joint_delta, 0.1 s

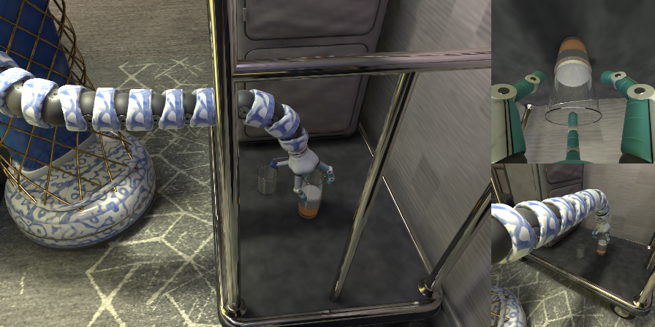R joints -9 26 -17 2 -10 -23 -47, 872 317 380, 32 20 -93, -4 98 20, 94, tips 0 -55 146, 48 28 146, -47 27 146. Torso joints 75. Camera 1207 -490 1307, -43 57 -70, 80 60 0

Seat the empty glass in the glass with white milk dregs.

R500500500500500500500499t500500500i500500500m500500500
